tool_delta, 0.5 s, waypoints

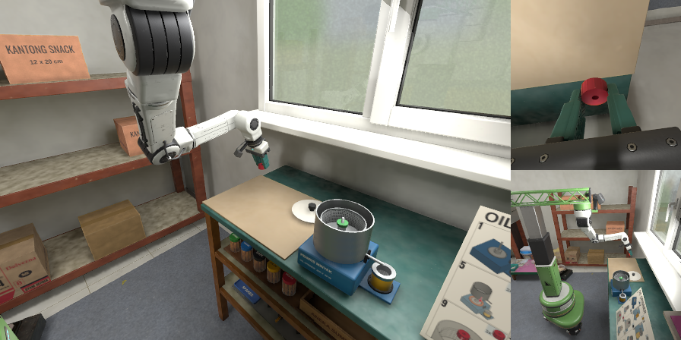R 21 438 973, 25 92 32, -75 -3 66, 31. Base. Camera 562, -1 43 90, 100 2 0

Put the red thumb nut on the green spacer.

R537318415510496539493 B500500500
